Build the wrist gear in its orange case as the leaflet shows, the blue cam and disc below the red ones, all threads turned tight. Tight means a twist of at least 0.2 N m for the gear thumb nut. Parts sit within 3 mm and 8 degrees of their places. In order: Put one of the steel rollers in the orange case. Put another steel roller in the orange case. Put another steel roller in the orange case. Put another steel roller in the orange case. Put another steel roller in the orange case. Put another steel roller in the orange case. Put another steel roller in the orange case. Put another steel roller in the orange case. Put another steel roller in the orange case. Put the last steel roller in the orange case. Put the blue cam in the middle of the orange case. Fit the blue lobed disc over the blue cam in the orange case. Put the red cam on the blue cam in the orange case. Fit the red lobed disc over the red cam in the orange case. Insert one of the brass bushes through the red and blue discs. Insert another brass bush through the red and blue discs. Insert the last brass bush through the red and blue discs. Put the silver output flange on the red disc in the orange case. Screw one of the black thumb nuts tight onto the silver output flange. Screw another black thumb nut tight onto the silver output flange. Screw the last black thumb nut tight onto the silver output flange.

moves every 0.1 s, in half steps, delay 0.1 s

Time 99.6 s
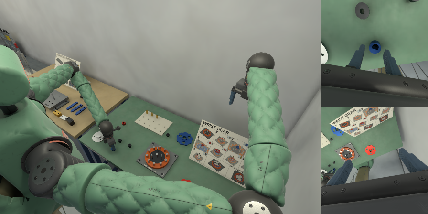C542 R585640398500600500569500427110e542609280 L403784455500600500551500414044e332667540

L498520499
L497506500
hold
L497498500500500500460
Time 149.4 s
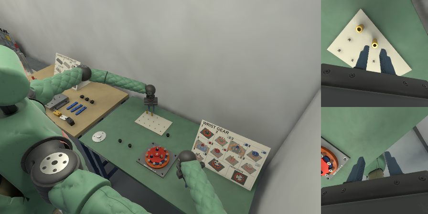C542 R525747371500600500541500409047e532642254 L473774541500600500600500501026e353672537

L497532500
L497510500
hold
hold
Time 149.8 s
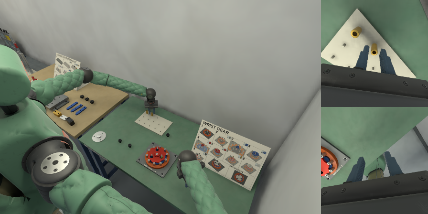C542 R525747371500600500541500409047e532642254 L473781542500600500600500501026e356676535

L496496499500500500474
hold
hold
hold
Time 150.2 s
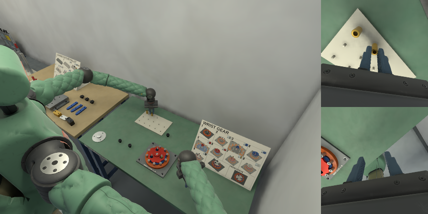C542 R525747371500600500541500409047e532642254 L473780542500600500600500501015e356676535

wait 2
L497480500
L498462496
L500440477
L504432452
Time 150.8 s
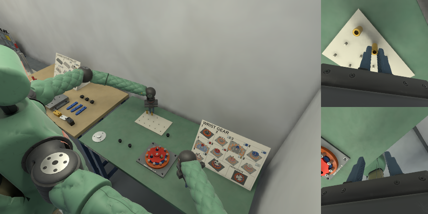C542 R525747371500600500541500409047e532642254 L473777541500600500600500501015e355674536

L507440425
L510460402
L513474389
L515478388
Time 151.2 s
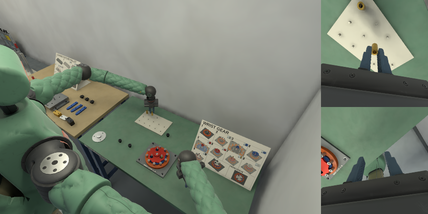C542 R525747370500600500541500409047e532642254 L475766527500600500600500501015e354670537

L514480390
L511480390
L511480390
L513480389e553510483
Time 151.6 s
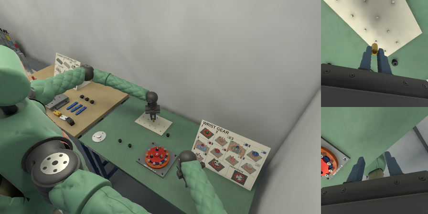C542 R525747371500600500541500409047e532642254 L478762504500600500600500501015e360671535

L513480389e557508481
L513480389e559510480
L511480390
L513480389
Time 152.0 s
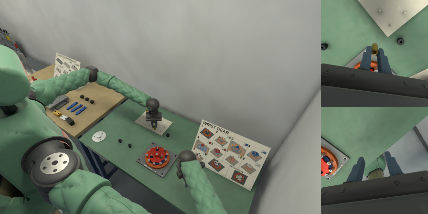C542 R525747371500600500541500409047e532642254 L481758480500600500600500501015e370673532

L513480391
L513482391
L512492393
L510506402
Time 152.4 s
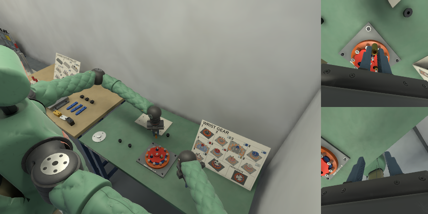C542 R525747371500600500541500409047e533642254 L485755457500600500600500501015e382675527

L505520438
L500526477
L496518499
hold
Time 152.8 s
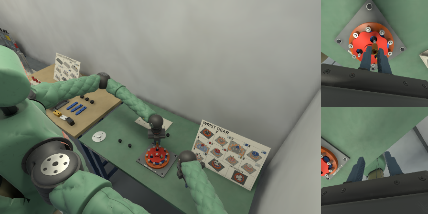C542 R525747370500600500541500409047e533642255 L487758443500600500600500501015e390680522

hold
hold
L498498499
L498502499
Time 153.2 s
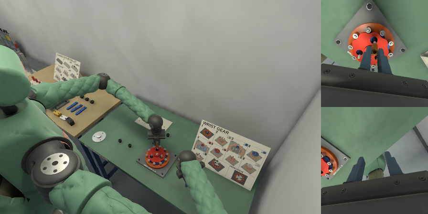C542 R525747371500600500541500409047e533642254 L486759444500600500600500501015e390680521

L497506500
L497508500
L497510500
L497510500
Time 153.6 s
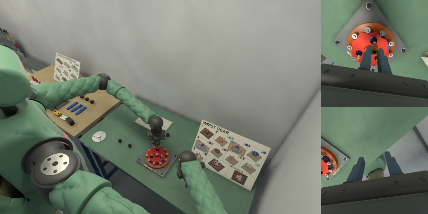C542 R525747370500600500541500409047e533642254 L487761443500600500600500501015e390681521

L497508500
L497508500501500498500
L498508499
L498508499
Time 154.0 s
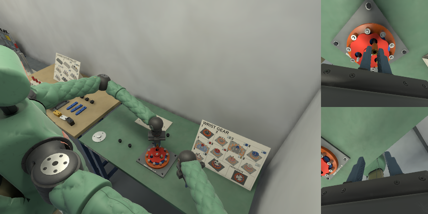C542 R525747371500600500541500409047e533642254 L487764444500600500600500501015e390682521

L497508500
L497508500
L497512500
L497496500
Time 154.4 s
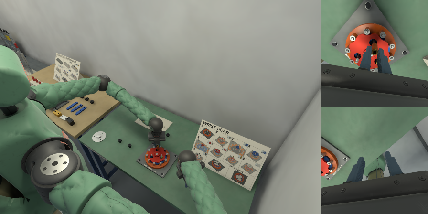C542 R525747370500600500541500409047e533642254 L487765443500600501600500501015e390683520

L497496500
hold
hold
hold
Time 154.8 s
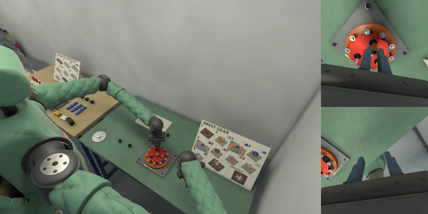C542 R525747371500600500541500409047e533642255 L487765444500600500600500501015e390683520

hold
hold
L496494499498500499500
L496496499
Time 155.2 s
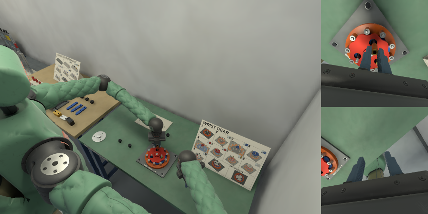C542 R525747371500600500541500409047e533642254 L487765443500600501600500501015e390683520

L496502499
L496506499
L496508499
L497510500
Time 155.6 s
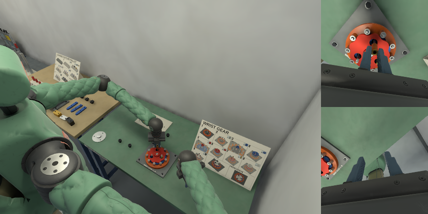C542 R525747371500600500541500409047e533642254 L487766443501600500600499501015e389684520

L497510500
L496508499
L496508499
L497510500
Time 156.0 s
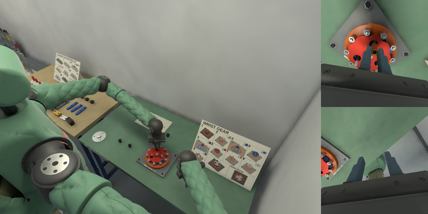C542 R525747371500600500541500409047e533642254 L487768443501600500600499501015e389685520

L498510499
L498510499
L498510499
L498510499
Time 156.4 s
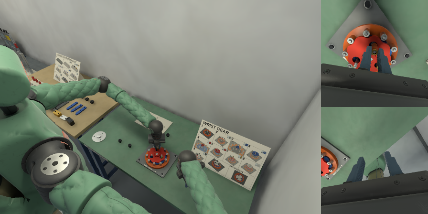C542 R525747371500600500541500409047e533642254 L487771443500600500600500501015e390686519

L498508499
L497508498
L497508498
L497508498
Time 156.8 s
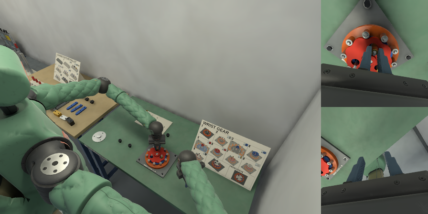C542 R525747371500600500541500409047e533642254 L487773443500600500600500501015e390687519

L497508498
hold
hold
hold
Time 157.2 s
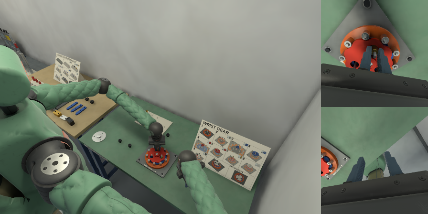C542 R525747371500600500541500409047e533642254 L487775443501600500600499501015e390688518

L497496500
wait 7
L496496499500500500511
L496494499
L497480498
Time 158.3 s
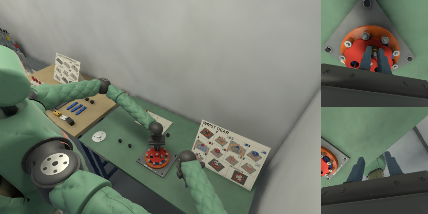C542 R525747371500600500541500409047e533642254 L487775443500600500600500501018e389688518

L496462505
L492446527500504500500
L484438553500510500500
L476456580500516500500
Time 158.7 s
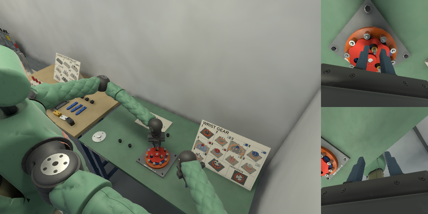C542 R525747371500600500541500409047e533642254 L486767447501600500600499499026e388684521

L472476599500520500500
L471492604500520500500
L473494610500522500500
L474498606500522500500
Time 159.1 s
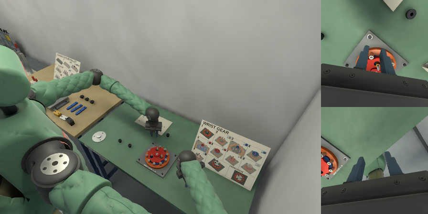C542 R525747371500600500541500409047e533642254 L481762467501600500599499485026e377676529

L473498608500522500500
L472496605500520500500
L472496605500520500500
L471498606500522500500
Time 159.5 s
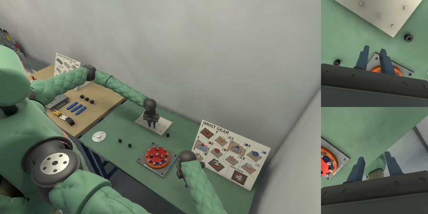C542 R525747371500600500541500409047e532642254 L476762489501600500595499470026e364671535

L470498608500522500500
L471496604500522500500
L473496608500522500500
L471496609500522500500
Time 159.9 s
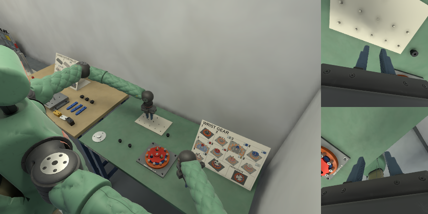C542 R525747371500600500541500409047e532642254 L470762512501600499589499455026e353667538

L471496606501520498500e480484507
L472498605501520498500
L472502605502520501500
L473514598502520501500
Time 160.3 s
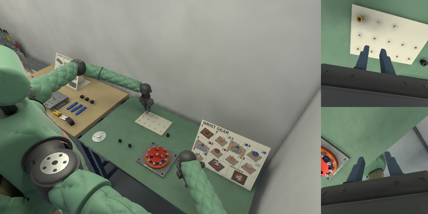C542 R525747371500600500541500409047e532642254 L465762535501600499581499442026e346663540

L478524584500516500500
L485530552500510500500
L493528520
L497518500
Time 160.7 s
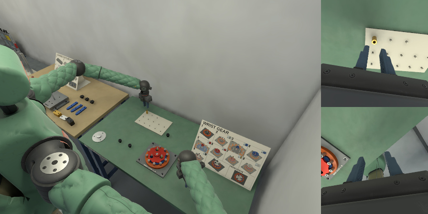C542 R525747371500600500541500409047e532642254 L461768549500600499575499434026e344664540

hold
hold
hold
L497532500
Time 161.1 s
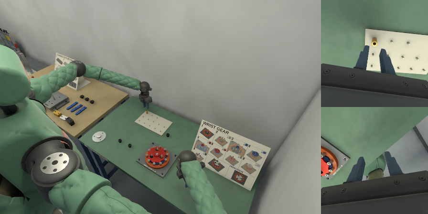C542 R525747370500600500541500409047e532642254 L461770549500600499575500434026e344665540

L499562502501500498500
L499562502
L499532502
L497510500
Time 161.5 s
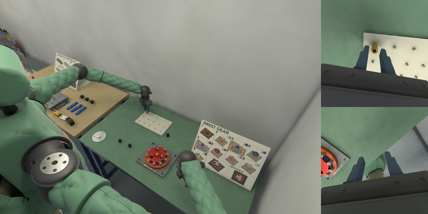C542 R525747371500600500541500409047e532642254 L462780550500600500575500434026e347670538

hold
hold
L496496499500500500474
hold
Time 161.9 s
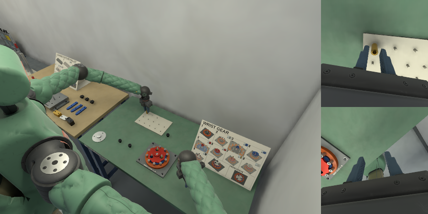C542 R525747370500600500541500409047e532642254 L461781549501600500575500434026e347671538

hold
hold
hold
hold
L497482500
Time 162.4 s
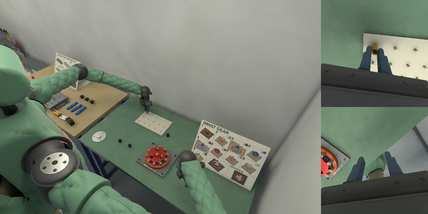C542 R525747371500600500541500409047e532642254 L461781549500600500575500434015e347671538

L498464496
L499442479
L501432456
L507440425e512478504
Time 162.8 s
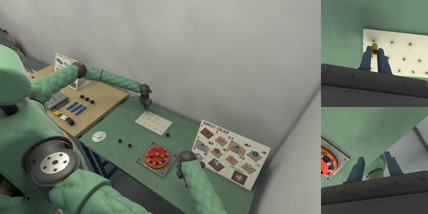C542 R525747371500600500541500409047e532642254 L462773547501600500575500434015e345668539

L510460402e523490500
L512476393e531502496
L514482387e535508494
L514484387e540508493
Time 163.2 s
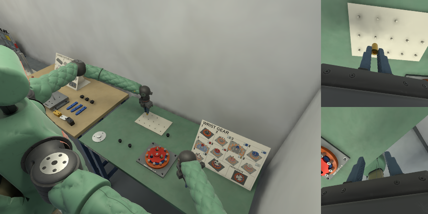C542 R525747370500600500541500409047e532642254 L464765526501600500575500434015e346664540

L510484389
L510484392
L511484387
L511482390
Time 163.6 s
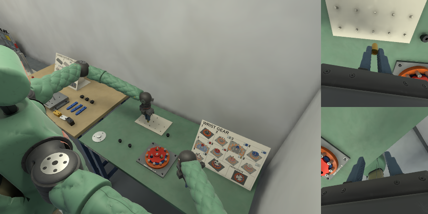C542 R525747371500600500541500409047e532642254 L468762503501600500575500434015e352665539

L511482390
L512484393
L511484387
L511482390
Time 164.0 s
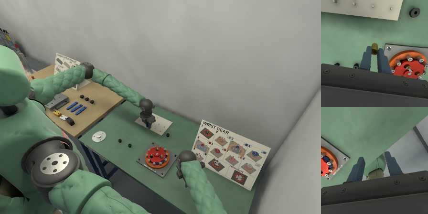C542 R525747371500600500541500409047e532642254 L470759480500600500575500434015e361667536

L511482390
L511482390
L511482387e578514467
L511484390
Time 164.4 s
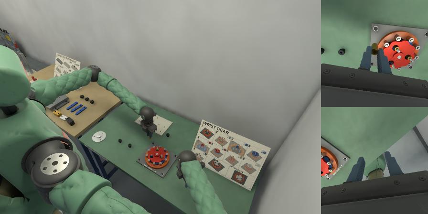C542 R525747371500600500541500409047e532642254 L473756457500600500575500434015e374671532

L513486391
L511498397
L510510409
L504522445
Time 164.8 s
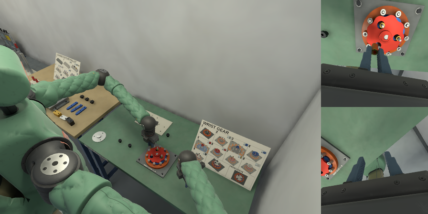C542 R525747370500600500541500409047e533642254 L477755434500600500575500434015e389674524

L499524479
L496516499
hold
hold
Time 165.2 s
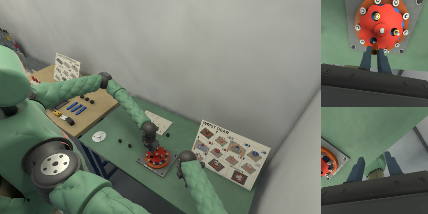C542 R525747371500600500541500409047e533642255 L477759430500600500575500434015e393678521

L497496500
hold
L498502499
L497506498
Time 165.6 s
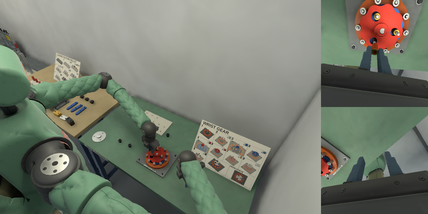C542 R525747370500600500541500409047e533642254 L477759430500600500575500434015e393678520

L494510498
L496508499
L497508500
L497508500
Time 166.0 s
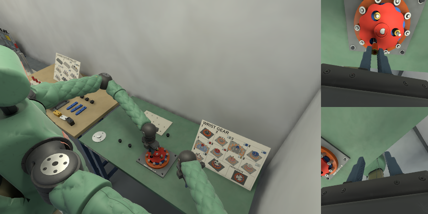C542 R525747371500600500541500409047e533642254 L477762429500600500575500434015e393680520

L496510499
L497510500
L497510500
L497510500
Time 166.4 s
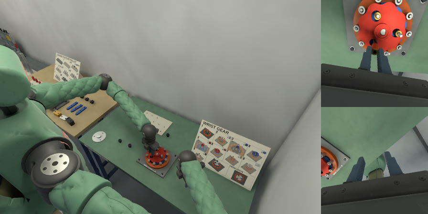C542 R525747371500600500541500409047e533642254 L477764429500600500575500434015e393681520

L497508500
L497510500
L497514500
L497496500
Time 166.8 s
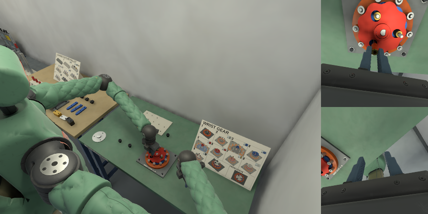C542 R525747370500600500541500409047e533642254 L477765429500600500575500434015e393681519

L497494500
hold
hold
hold
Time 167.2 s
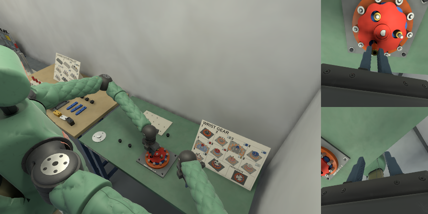C542 R525747371500600500541500409047e533642255 L477766429500600500575500434015e393682519

hold
hold
L497494500
L497498500
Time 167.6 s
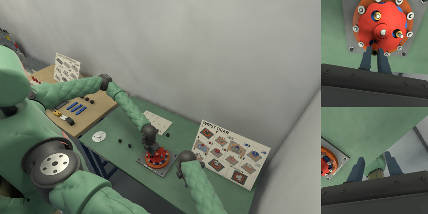C542 R525747370500600500541500409047e533642254 L477765429500600500575500434015e393681519

L497502500
L497508500
L497508500
L496510499
